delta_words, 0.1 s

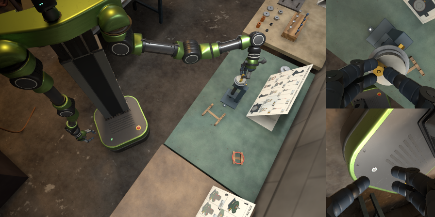R -644 1638 464, 47 84 26, 22 -40 89, 29, tips 0 -24 145, 12 23 147, -12 23 146. L 475 1017 667, 0 100 0, 5 0 -100, 7, tips 0 12 145, 12 -12 147, -12 -12 146. Base. Camera 2042, -2 92 40, 100 2 0

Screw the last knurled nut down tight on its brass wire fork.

R right 0 close 1i500500500m500500500 L right 1 up 1 near 1 ccw 18 open 6t500503500i500497500m500496500 B500500500
